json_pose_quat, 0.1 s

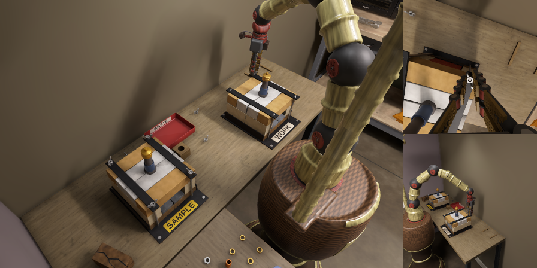R 572 -272 182, 0 1 -100, 41 -91 -1, 14. Base. Camera -110 685 981, 50 -45 -74, -67 -74 0
{"arm": {"position": [0.572, -0.272, 0.182], "rotation": [0.004, -0.978, -0.210, -0.003], "gripper": 0.014}, "base": [0.000, 0.000, 0.000]}

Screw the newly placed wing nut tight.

{"arm": {"position": [0.571, -0.274, 0.184], "rotation": [0.000, -0.999, 0.054, 0.000], "gripper": 0.041}}
